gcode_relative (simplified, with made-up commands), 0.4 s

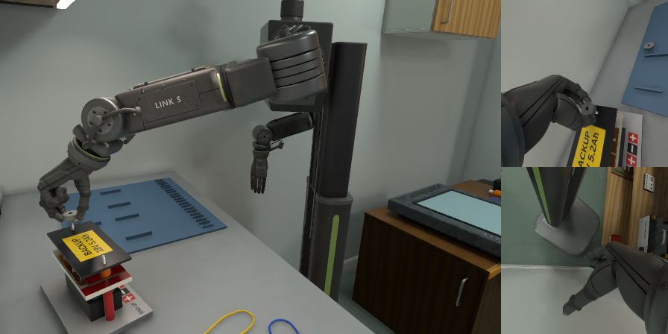R 87 -249 804, -5 -60 -80, 10 79 -60, 81, tips 13 -10 103, 18 89 104, 3 90 105, -11 90 102, -24 88 86. L 501 482 1008, -1 0 -100, -100 7 1, 17, tips 13 -24 104, 20 -55 105, 5 -53 105, -8 -36 47, -18 -35 42. Base. Camera 220 1046 1285, -6 -95 -31, -100 5 3

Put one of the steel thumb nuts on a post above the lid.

T2 G91 G1 X0.6 Y-2.4 Z0.0 A0.0 B0.0 C0.0 S2.5
